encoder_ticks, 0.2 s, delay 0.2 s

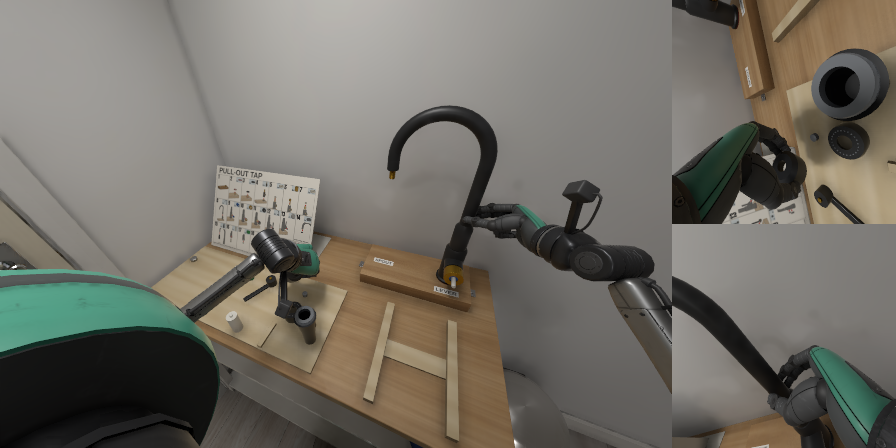R joints 43 18 -31 92 46 -44 65, 629 23 1034, 15 90 -40, 99 -16 1, 19, tips 23 31 123, 23 66 125, 6 64 125, -10 43 56, -22 42 51. L joints -12 43 9 133 21 -83 -31, 395 382 882, 11 66 -74, -78 51 35, 40, tips 16 -18 124, 24 -72 125, 6 -74 125, -10 -43 56, -22 -41 51. Torso joints 270. Base. Head 32 31. Camera 119 48 1340, 67 46 -59, 53 -84 -5
2539,2258,1691,3096,2572,1553,2785,19,23,31,123,23,66,125,6,64,125,-10,43,56,-22,42,51,1916,2541,2146,3560,2292,1109,1698,40,16,-18,124,24,-72,125,6,-74,125,-10,-43,56,-22,-41,51,270,0,0,2048,2417,2405

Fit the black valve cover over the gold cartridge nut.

2544,2257,1687,3093,2572,1551,2792,4,27,66,106,20,47,119,6,47,117,-10,43,56,-21,42,51,2090,2548,1812,3590,2127,1106,1595,25,17,-42,118,22,-62,123,6,-61,121,-10,-43,56,-21,-41,52,270,0,0,2048,2417,2405
